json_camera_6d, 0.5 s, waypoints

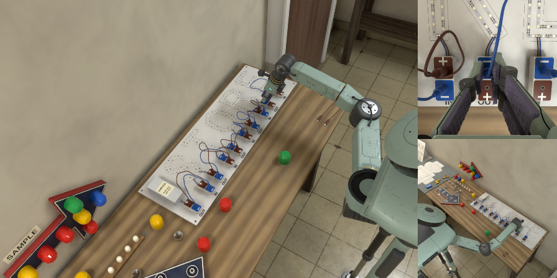R 260 -190 1720, -20 45 87, 55 -69 48, 11. Base. Camera 2102, -8 -62 -78
{"arm": {"position": [0.260, -0.190, 1.720], "rotation": [-0.814, -0.570, 0.107, 0.545, -0.688, 0.479], "gripper": 0.011}, "base": [0.000, 0.000, 0.000]}

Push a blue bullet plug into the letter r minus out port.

{"arm": {"position": [0.261, -0.192, 1.717], "rotation": [-0.814, -0.570, 0.109, 0.546, -0.688, 0.479], "gripper": 0.026}, "base": [0.000, 0.000, 0.000]}
